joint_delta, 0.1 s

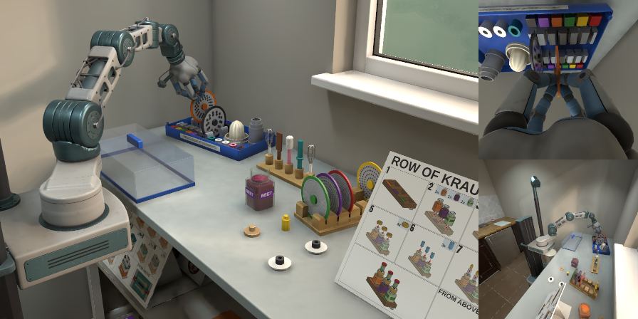R joints -62 25 51 49 21 51 -36, 690 453 160, 49 9 -87, 50 79 36, 7, tips 0 -12 157, 13 0 157, 0 14 157, -13 0 157. Torso joints 588. Base. Camera -302 -1128 701, 55 74 -39, 80 -60 -1

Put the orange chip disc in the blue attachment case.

R499501499501500499500493t500506497i489499494m501491495r509499496 B500500500
